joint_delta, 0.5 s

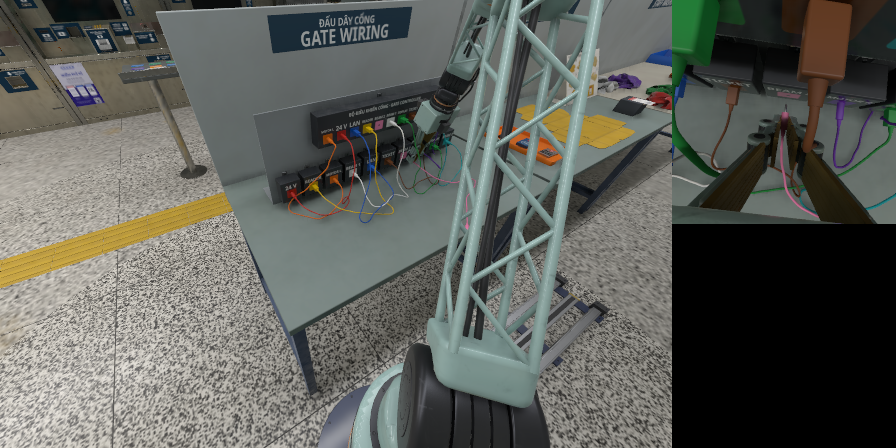R joints 44 40 92 20 38 -60, 731 -575 85, 29 1 -96, 3 -100 0, 10. Torso joints 18. Base. Head -29 44. Camera 51 170 630, 62 -35 -70, -48 -88 0

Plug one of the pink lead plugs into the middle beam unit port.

R493505488493502523490 B500500500
